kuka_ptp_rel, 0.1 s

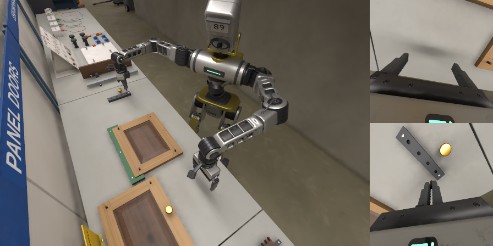R joints 107 115 -104 105 -96 93 -132, 227 -568 85, 0 0 -100, -84 -54 0, 6. L joints 102 25 -113 65 -72 79 8, 564 180 113, 0 0 -100, -46 -89 0, 110. Torso joints 413. Base. Camera 915 278 825, -59 -33 -73, -50 87 1

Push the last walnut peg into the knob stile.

R: PTP_REL {A1 -0.73, A2 -1.15, A3 -0.30, A4 3.37, A5 0.53, A6 -0.64, A7 4.50}
R: GRIP(0.4)
